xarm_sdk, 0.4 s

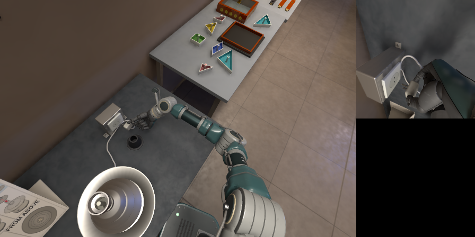R 540 -405 119, 72 68 -12, 1 -18 -98, 21, tips 16 22 124, 15 72 125, 6 45 62, -10 42 56, -22 42 51. Base. Camera 249 -122 898, 10 -46 -88, -93 -36 8
arm.set_servo_cartesian([540.2, -404.9, 119.3, -97.1, -7.8, -45.5])
arm.set_gripper_position(189)
arm.move_thumb(15.6, 22.1, 123.9)
arm.move_index(15.1, 71.8, 125.2)
arm.move_middle(6.5, 45.2, 62.4)
arm.move_ring(-10.4, 42.0, 56.2)
arm.move_little(-21.9, 41.8, 50.8)
base.move(0.0, 0.0, 0.0)

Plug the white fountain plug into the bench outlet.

arm.set_servo_cartesian([565.5, -394.5, 103.2, -89.0, -2.9, -46.2])
arm.set_gripper_position(54)
arm.move_thumb(16.8, 37.8, 120.0)
arm.move_index(17.1, 56.0, 121.4)
arm.move_middle(6.5, 44.4, 63.1)
arm.move_ring(-10.5, 41.9, 56.6)
arm.move_little(-21.3, 41.3, 50.7)
